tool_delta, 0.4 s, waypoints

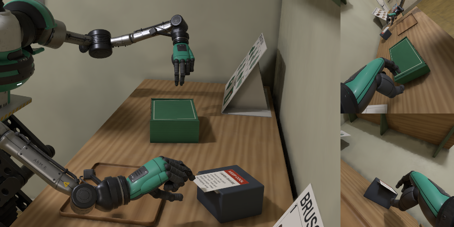R 39 450 845, 79 54 30, 50 -84 20, 21, tips 15 22 125, 15 71 126, 6 43 74, -10 40 66, -22 39 60. L 38 395 1560, 0 100 -3, -12 3 99, 36, tips 15 -21 124, 24 -72 126, 6 -72 125, -10 -40 66, -21 -39 60. Base. Camera 533, 1 32 95, 100 -2 0

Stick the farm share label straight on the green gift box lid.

R506518533500499500487t501509500i500491500m500500500r500500500l500500500 L500500500500500500501t500500500i500500500m500500500r500500500l500500500 B500500500
